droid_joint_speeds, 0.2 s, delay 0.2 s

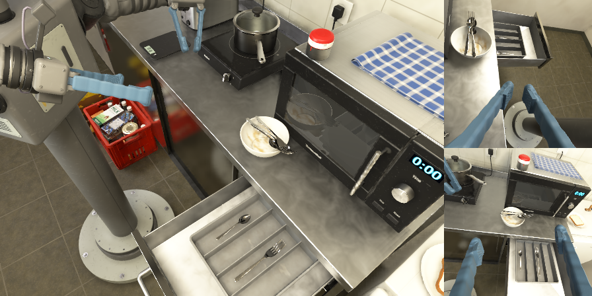R joints 80 49 -30 139 -127 106 -17, 419 -110 1283, 60 59 -54, 80 -49 36, 124. L joints 40 69 -6 132 -101 100 -23, 398 224 1160, 30 -64 -71, -79 -58 19, 17. Camera 726 -475 1660, -20 59 -79, 95 31 -1

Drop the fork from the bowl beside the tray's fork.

[0.00, 0.00, 0.00, 0.00, 0.00, 0.00, 0.00, 0.00, 0.24, -0.35, -0.58, -0.39, -0.54, -0.10, -0.10, 0.89]
